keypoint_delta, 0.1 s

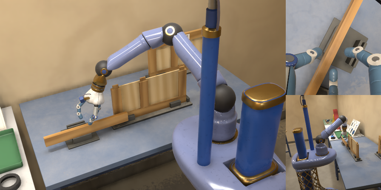R -297 989 1335, -37 91 -18, -42 1 91, 48, tips 0 -32 147, 27 16 147, -28 16 147. Base. Camera 1106, -3 55 84, 100 5 0

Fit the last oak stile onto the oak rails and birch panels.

R493522502501501496496500504t500501499i500500500m500499500
